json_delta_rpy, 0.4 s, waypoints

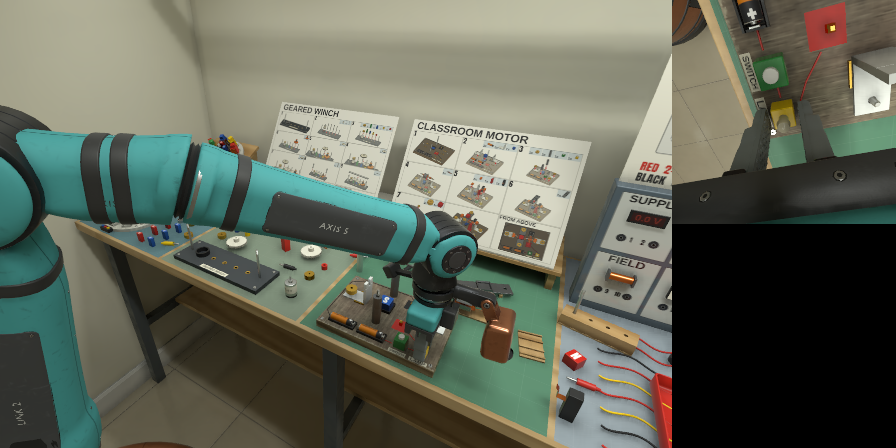R 373 -537 38, 0 0 -100, 96 -29 0, 27. Camera -124 -495 558, 85 21 -49, 25 -97 1

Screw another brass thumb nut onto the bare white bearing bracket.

{"arm": {"position": {"x": 34.2, "y": 0.8, "z": 63.6}, "rotation": {"roll": -0.2, "pitch": -0.1, "yaw": 13.6}, "grip": 0.35}}
